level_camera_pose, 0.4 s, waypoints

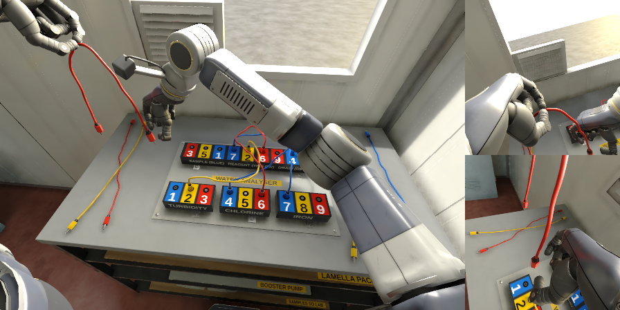R -184 337 377, -17 94 -30, -64 12 76, 25, tips 16 19 106, 16 73 107, 6 44 74, -10 40 66, -21 39 60. L -279 145 403, 48 85 20, -4 25 -97, 0, tips 18 -38 107, 20 -52 108, 6 -45 63, -10 -43 56, -22 -42 51. Base. Camera 1387, 0 73 68, 100 0 0
R454584344483594470436512576025t500500500i500500500m500500500r500500500l500500500 L430536351548585520496525403000t500500500i500500500m500500500r500500500l500500500 B500500500

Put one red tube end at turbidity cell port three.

R453585344482594470436512576020t500503500i501495499 L430536351548586520496525403001t500493496i500506496l501501500
